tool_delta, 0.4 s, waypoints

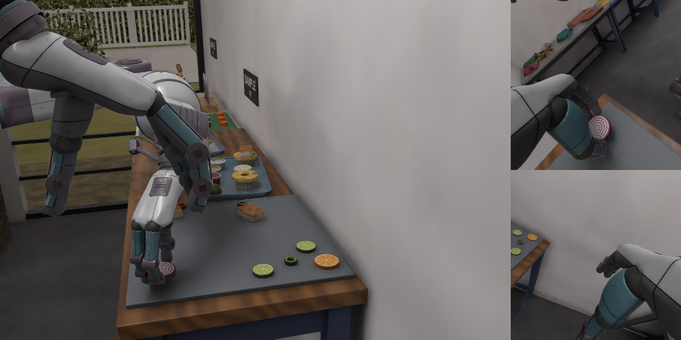R -139 184 466, 1 100 0, 100 -1 9, 119, tips 21 -14 152, 30 130 154, 6 130 155. L -188 442 775, -1 100 0, 17 0 98, 50, tips 22 -21 154, 33 -91 155, 9 -92 154. Camera 496, -1 33 94, 100 3 0

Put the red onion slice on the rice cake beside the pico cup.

R500500500t500500500i500500500 L500509449500500497496t500498500i500501500m500501500
